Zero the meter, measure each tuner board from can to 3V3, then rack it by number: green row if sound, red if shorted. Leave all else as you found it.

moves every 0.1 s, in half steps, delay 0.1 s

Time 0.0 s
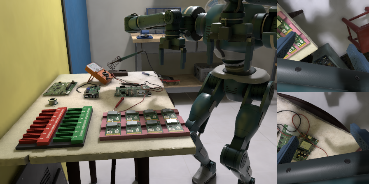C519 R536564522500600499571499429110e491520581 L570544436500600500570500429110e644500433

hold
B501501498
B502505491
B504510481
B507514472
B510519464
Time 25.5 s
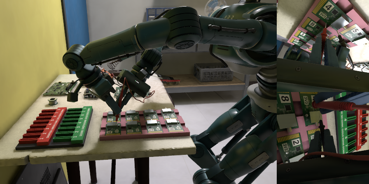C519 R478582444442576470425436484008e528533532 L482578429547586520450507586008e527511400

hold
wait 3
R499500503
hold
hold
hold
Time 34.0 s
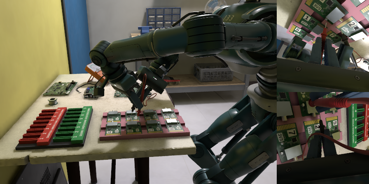C519 R494581449442576471425436484008e527535540 L500577434546586521450507586008e537514384

R502520492 L500520493
R502522499 L500522500
R500520500 L500522500
R498514501
L500504500
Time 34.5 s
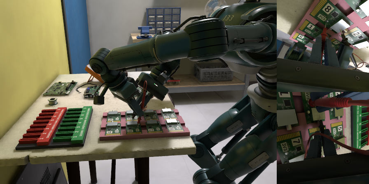C519 R494586446442576470425436484008e528537537 L500582431547586520450507586008e537516383

hold
hold
hold
hold
hold
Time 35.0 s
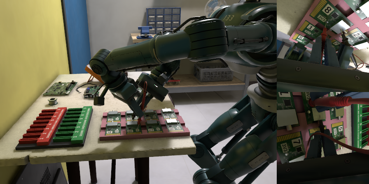C519 R494586446442575470425436485008e528538537 L500582431547586520450507586008e537516383

hold
hold
hold
hold
hold
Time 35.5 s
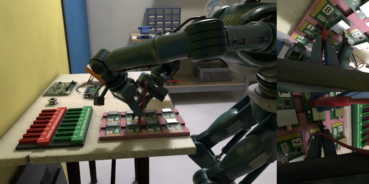C519 R494586446442575470425436485008e528538537 L500582431547586520450507586008e537516383

R513492502 L513492502
R528482504 L528482504
R552482506 L552482506e529482471
R570492507 L570492507
R564502506 L567502506
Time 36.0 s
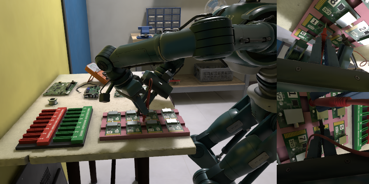C519 R500584447442576470425436484008e528537538 L506580432546586520450507586008e541514379

R547506504 L549506503
R525514503 L525512503
R510518501 L510516501
L502512499
hold
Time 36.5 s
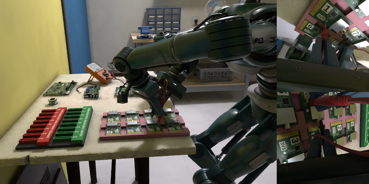C519 R510586448442576470425436484008e528539537 L517582433547586520450507586008e546515374

R500502500
hold
hold
hold
hold
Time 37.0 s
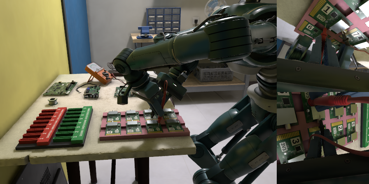C519 R510586448442575470425436484008e529539537 L517582433547586520450507586008e546515374

hold
L500502500
hold
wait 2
R500482500 L498482501
R500464507 L498464508
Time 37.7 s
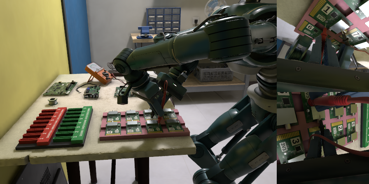C519 R511586448442576470425436484008e529539537 L517582433547586520450507586008e546515374

R496466535 L497466537
R494484567 L496484568
R489496586 L492496587
R490500585 L492500587
R494506567 L495506569
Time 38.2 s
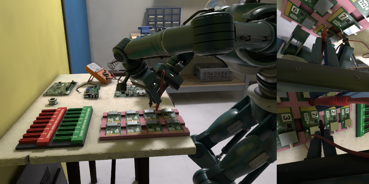C519 R509581462442576470425436484008e527536549 L516576447547586520450507586008e540513380

R496512544 L496510544
R498518520 L498518520e489500513
R500522507 L500522507
R500522500 L500522500
R500520500 L500520500
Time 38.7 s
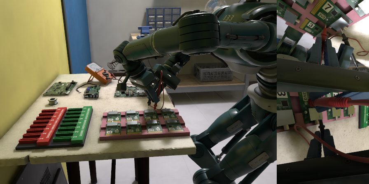C519 R509585470442576470425436484008e528537560 L515580456547586520450507586008e534513387

R500512500 L500512500
hold
R500504500
hold
hold
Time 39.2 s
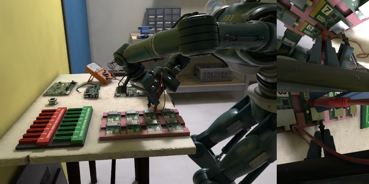C519 R508586470442575470425436484008e529538560 L515582456547586520450507586008e534514388

hold
hold
hold
hold
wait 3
R513492502 L512492500
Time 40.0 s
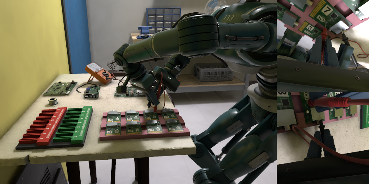C519 R508586470442575470425436485008e529538560 L515582456547586520450507586008e534514388

R530482503 L529482501
R556482504 L554482505
R571494506 L573492505
R567502506 L569502505
R550506505 L549506503
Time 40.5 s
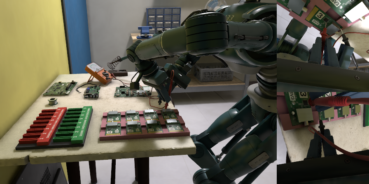C519 R521584471442576470425436484008e529538559 L527579456546586520450507586008e537513383

R525514503 L525512503
R510518501 L510518501
R502512499
L500504500
hold
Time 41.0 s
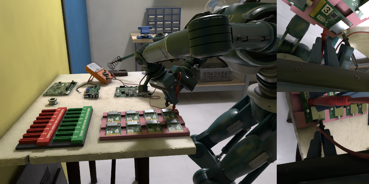C519 R526586472442575470425436485008e529541557 L532582457547586520450507586008e539514381

hold
hold
hold
hold
hold
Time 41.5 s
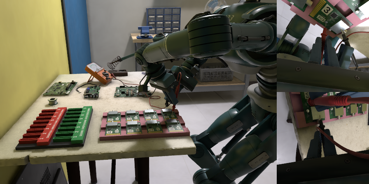C519 R526586472442575470425436485008e529541557 L532582457547586520450507586008e539514381

hold
hold
hold
hold
R501482497 L501482497
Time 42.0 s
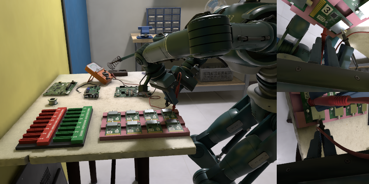C519 R526586472442575470425436485008e529541557 L532582457547586520450507586008e539514381

R502464492 L502464492
R503466463 L502466464
R505484434 L505484434
R506496413 L508496413e561500447
R507500412 L509500410
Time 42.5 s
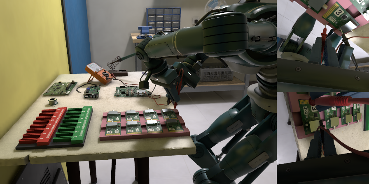C519 R527581462442576470424436484008e528539549 L533576447547586521450507586008e545513376

R507504430 L505504431
R504510453 L503510454
R503516477 L501518478
R502520492 L500522493
R499522498 L500522500
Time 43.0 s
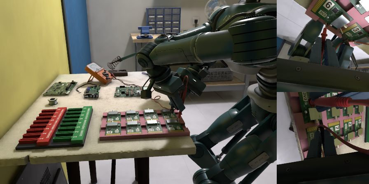C519 R528583449442576470425436484008e530540533 L534579434547586520450507586008e556514367

R500522500 L500520500
L500512500
R500504500 L500504500
hold
hold
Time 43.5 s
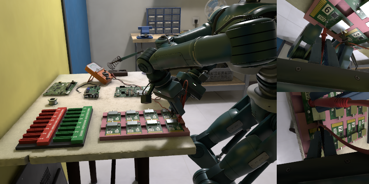C519 R528586448442575470425436484008e530542533 L534582434547586520450507586008e555515368

hold
hold
hold
hold
hold
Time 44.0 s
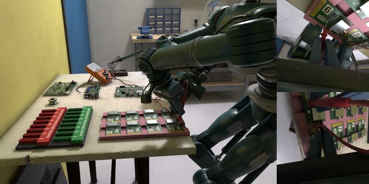C519 R528586448442575470425436485008e530542533 L534582434547586520450507586008e555515367

hold
hold
hold
R496482505 L494474501
R491460512 L487442505
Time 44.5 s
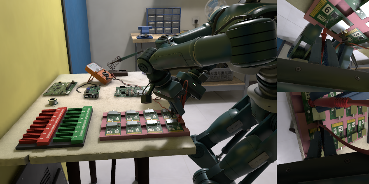C519 R528586449442576470425436484008e530542533 L534582434547586520450507586008e555515367

R487438517500502500500 L481414507
R485432521498504501500 L479400508500502500500e493464509
R483432529496506500500 L474398518505508504500e488458514
R480438540496510500500 L473408533508514509500
R478446548491516501500 L472432543510522513500
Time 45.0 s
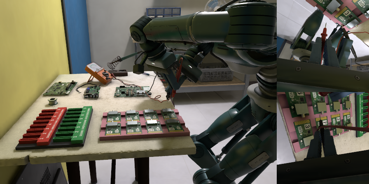C519 R524570454441575470424436488008e528535538 L528558437545587520453504588008e554508369

R476454554488522500500 L473454549514526515500
R478468560486524499500e495472554 L475474552518528517500
R479476562486526499500e496466559 L478484553517530520500
R479478562486526499500 L478488553517530520500
R479480562485526498500e505486555 L478490553516530519500
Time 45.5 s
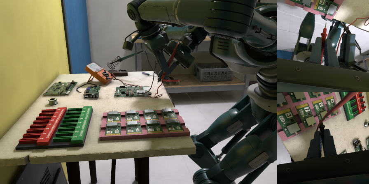C519 R518560470436572474424436512008e526529551 L522548450536591521477487596008e546503377

R480480563485526498500e507476559 L480492552516528519500
R480480563486526499500e509482558 L480490552517528520500
R481480561486526499500e510496552 L478490553517530520500
R479480562486526499500e514502550 L478490553516530519500
R479478562486526499500e516502553 L479488555516530519500
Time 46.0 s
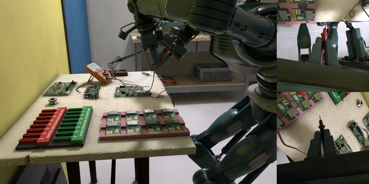C519 R513554486431569480429441538008e528526566 L516546464527593526508471595008e540501384

R482478562486526499500e518502557 L479488555517528520500
R482482562485526498500e521500555 L481492554517528520500
R479480562485526498500e523502549 L480490552516530519500
R479480562486526499500 L479488555516530519500
R482480562486526499500 L479490555516530519500
